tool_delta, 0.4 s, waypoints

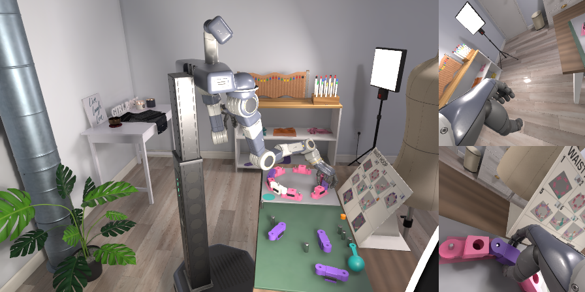R 527 804 1367, 0 100 0, 90 0 -44, 44, tips 13 16 124, 22 75 126, 6 75 125, -10 42 57, -22 41 52. L 49 637 1884, 0 100 0, -91 0 -42, 49, tips 15 -15 124, 21 -79 125, 4 -79 125, -12 -79 122, -28 -81 109. Base. Camera 849, -2 38 93, 100 4 0

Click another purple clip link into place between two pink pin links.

R494500466500500500505t502498500i502504499m500504500r500497505l501497505 L500500500500500500501t500501500i500500500m500500500r500500500l500500500 B500500500
